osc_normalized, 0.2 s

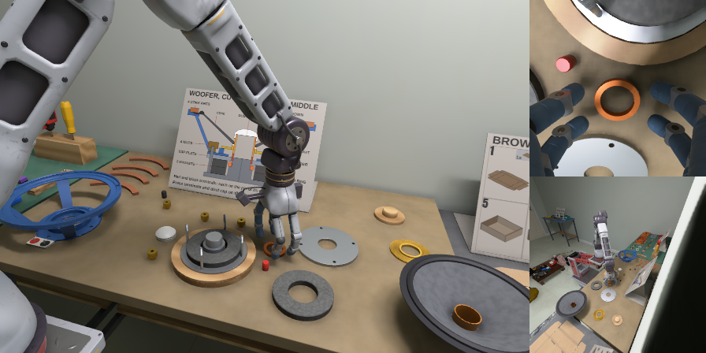R 702 -339 29, 0 0 -100, 77 63 0, 61, tips 19 -39 147, 18 39 147, -18 38 146, -18 -39 147. Base. Camera 108 -455 488, 87 21 -45, 26 -96 5

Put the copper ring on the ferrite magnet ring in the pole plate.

[0.008, 0.002, -0.060, 0.000, 0.000, 0.000, 0.03, 0.000, 0.000, 0.000, 0.000, 0.000, 0.000, 0.000, 0.000, 0.000, 0.000, 0.000, 0.000, 0.000, 0.000, 0.000]
